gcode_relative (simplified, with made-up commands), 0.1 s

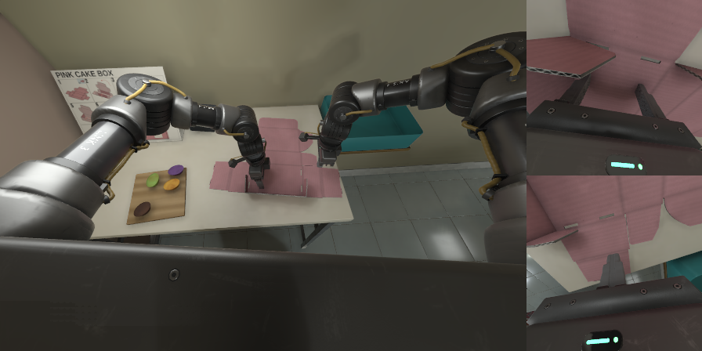R 526 -196 78, 3 -4 -100, 100 -2 3, 0. L 493 27 16, 0 -17 -99, 100 -2 0, 80. Base. Head 3 60. Camera 113 4 683, 50 2 -87, 5 -100 0

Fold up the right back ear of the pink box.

T1 G91 G1 X14.8 Y-6.2 Z-10.2 A-1.2 B0.5 C-0.1 S0.7
